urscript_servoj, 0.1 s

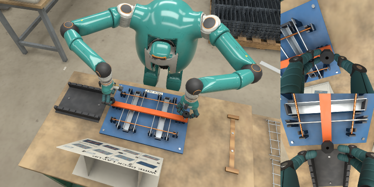R joints 91 67 -80 109 -86 81 -119, 443 -212 98, 0 -1 -100, 100 0 0, 47, tips 0 -33 130, 12 31 130, -12 31 131. L joints 73 60 -53 108 -95 98 129, 443 204 103, 0 1 -100, 38 93 1, 30, tips 0 24 146, 12 -23 147, -12 -23 147. Torso joints 477. Base. Camera 1001 147 1045, -54 -18 -82, -26 96 -4
servoj([1.5934, 1.1759, -1.3946, 1.9018, -1.4931, 1.4093, -2.0817]) # right
rq_move(160) # right
set_thumb([0.000, -0.033, 0.130]) # right
set_index([0.012, 0.031, 0.130]) # right
set_middle([-0.012, 0.031, 0.131]) # right
servoj([1.2691, 1.0448, -0.9182, 1.8897, -1.6644, 1.7168, 2.2598]) # left
rq_move(193) # left
set_thumb([0.000, 0.024, 0.146]) # left
set_index([0.012, -0.023, 0.147]) # left
set_middle([-0.012, -0.023, 0.147]) # left
set_torso([0.477])
set_base([0.000, 0.000, 0.0000])

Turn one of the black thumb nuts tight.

servoj([1.5837, 1.1686, -1.3988, 1.8999, -1.5044, 1.4006, -2.0781]) # right
servoj([1.2581, 1.0460, -0.9172, 1.8890, -1.6683, 1.7043, 2.2544]) # left
rq_move(224) # left
set_thumb([0.000, 0.021, 0.145]) # left
set_index([0.012, -0.022, 0.146]) # left
set_middle([-0.012, -0.019, 0.146]) # left
